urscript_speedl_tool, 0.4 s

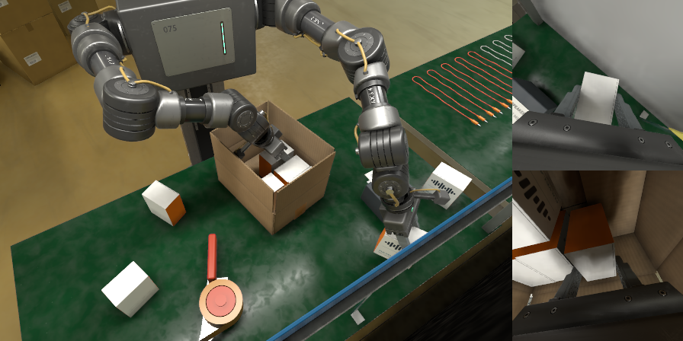R 58 754 653, 39 87 32, -64 0 77, 59. L 367 722 346, 44 86 -26, -51 1 -86, 59. Base. Camera 875, -1 79 61, 100 2 0

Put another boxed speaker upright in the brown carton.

speedl(in_tool([0.013, 0.002, 0.021, 0.00, 0.00, 0.00]), a=5) # right
rq_move(84) # right
speedl(in_tool([-0.073, 0.038, -0.174, -0.19, 0.08, 0.46]), a=5) # left
rq_move(126) # left
set_base([0.000, 0.000, 0.000])
